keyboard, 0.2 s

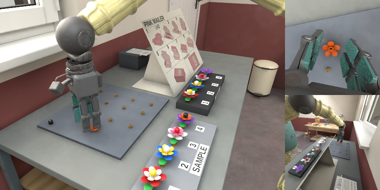R -152 353 508, 0 100 0, -58 0 82, 44. Base. Camera 404, 0 48 88, 100 -1 0

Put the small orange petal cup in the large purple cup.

> f14 w1
